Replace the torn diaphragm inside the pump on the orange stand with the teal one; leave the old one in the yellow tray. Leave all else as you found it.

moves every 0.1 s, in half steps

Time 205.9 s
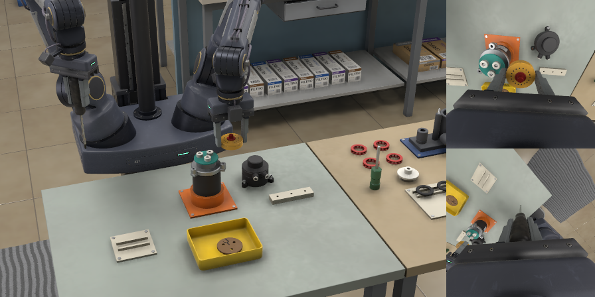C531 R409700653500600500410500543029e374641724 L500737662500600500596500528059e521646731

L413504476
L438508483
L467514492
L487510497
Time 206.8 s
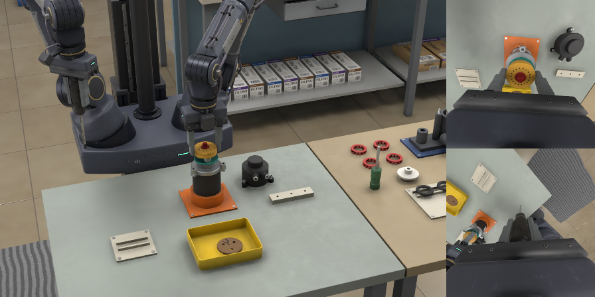C531 R409700653500600500410500543029e375641724 L486740658500600500596500528059e517647722

L501506502
L501508502
L501508502
L499508503
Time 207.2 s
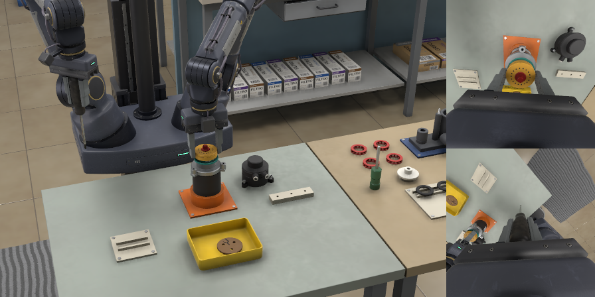C531 R409700653500600500410500543029e375641724 L486742658500600500596500528059e517648721

L499508503
L499508503
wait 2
L501502502500500500520
hold
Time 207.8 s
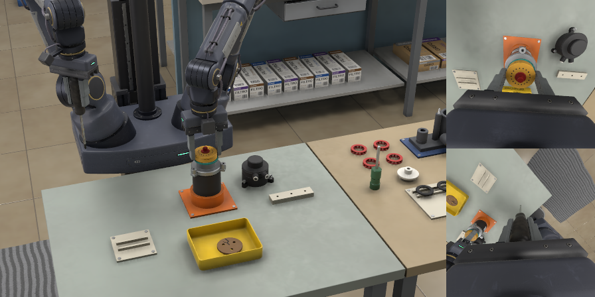C531 R409700653500600500410500543029e375641724 L486743658500600500596500528059e517648720

hold
hold
hold
hold
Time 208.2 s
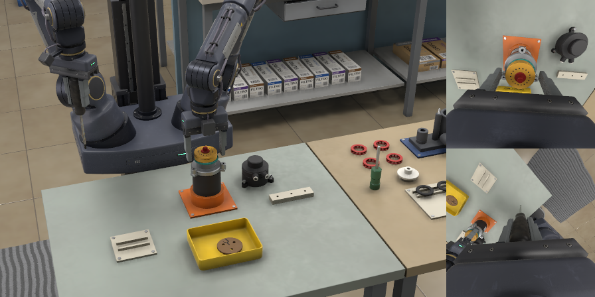C531 R409700653500600500410500543029e374641724 L486743658500600500596500528079e517648720

hold
L499498503
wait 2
L499478503
L502458504500500500516
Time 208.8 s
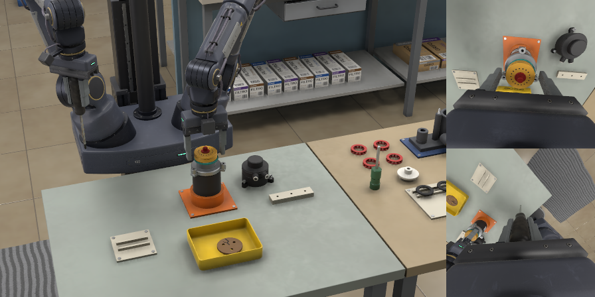C531 R409700653500600500410500543029e375641724 L486742658500600500596500528079e517648721

L515448513
L533452526
L557468543
L577488558
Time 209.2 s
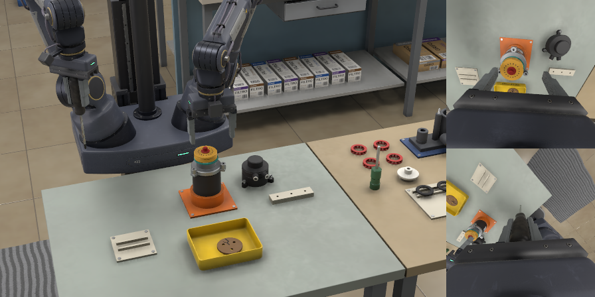C531 R409700653500600500410500543029e375641724 L493732663500600500596500528095e519645731

L588500566
L585502565
L578512560
L568526551
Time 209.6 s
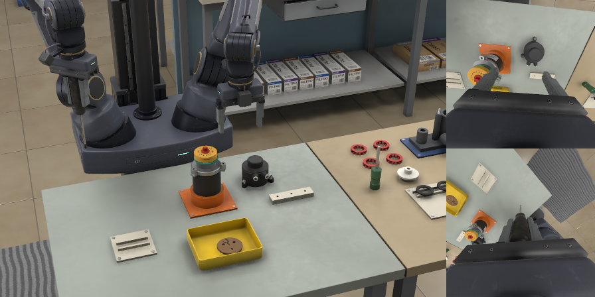C531 R409700653500600500410500543029e374641724 L511733676499600500596501528095e522644748

L547548537
L533566526
L517580516
L506582508499502498500
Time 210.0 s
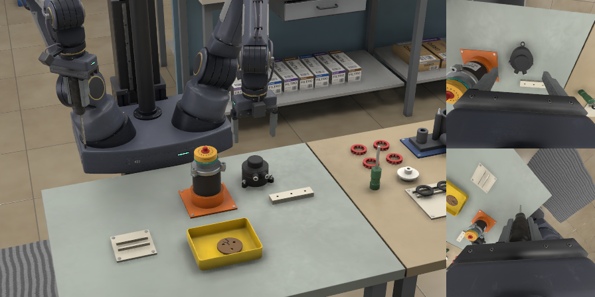C531 R409700653500600500410500543029e374641724 L519747682499600500596501528095e524644747

L502566504
L501542502
L501522502
hold
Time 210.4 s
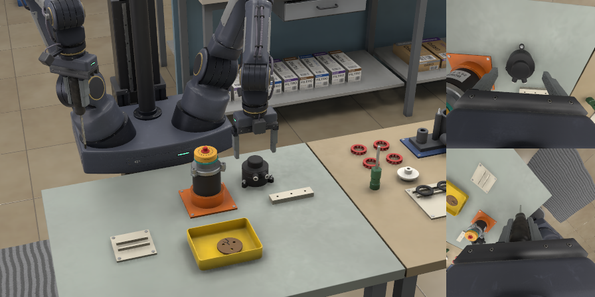C531 R409700653500600500410500543029e374641724 L519758682500600500596500527095e525646740

L499498503
hold
hold
hold
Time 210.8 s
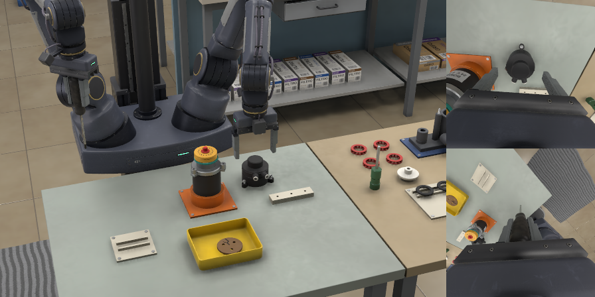C531 R409700653500600500410500543029e374641724 L519758682500600500596500527095e525646740

L500514500500498500500
L500532500500496500500
L500544500
L499550503
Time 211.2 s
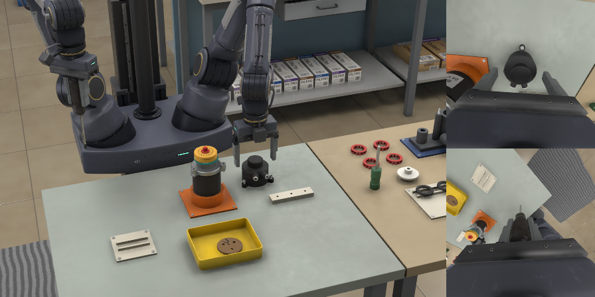C531 R409700653500600500410500543029e374641724 L520765682500600500596500529095e526647734

L499552503
L499550503
L499540503
L499526503500500500500
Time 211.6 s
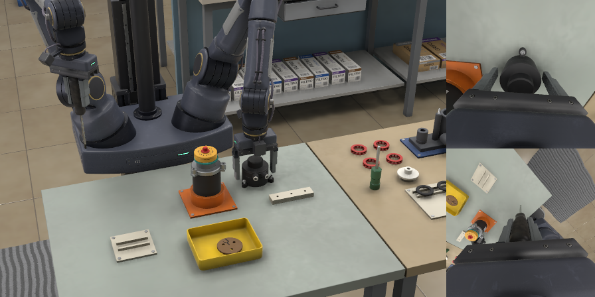C531 R409700653500600500410500543029e374641724 L519775682500600500596500529095e528650725

L499512503
hold
hold
L500498500500500500469
hold
